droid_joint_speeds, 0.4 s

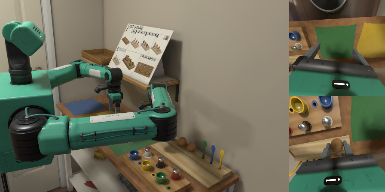R joints 93 14 -94 83 -87 87 -124, 622 13 140, 0 1 -100, -22 98 1, 42. L joints 87 51 -80 125 93 -97 75, 460 200 178, 0 0 -100, 0 100 0, 110. Torso joints 589. Base. Camera 116 -977 741, 38 86 -35, 92 -39 3

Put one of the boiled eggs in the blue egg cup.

[0.04, 0.29, -0.01, 0.76, -0.01, 0.00, 0.47, 0.65, 0.00, 0.00, 0.00, 0.00, 0.00, 0.00, 0.00, 0.00, 0.002, 0.000, 0.000, 0.000]
